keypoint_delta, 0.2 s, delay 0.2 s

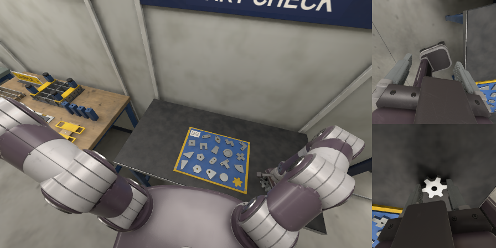R 450 863 225, 0 100 0, 10 0 -100, 55. L -427 689 211, 0 100 0, 65 0 76, 94. Base. Camera 885, 0 80 60, 100 0 0

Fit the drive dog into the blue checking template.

R478465503499500489504500509 L500500500500500500500500500 B500500500
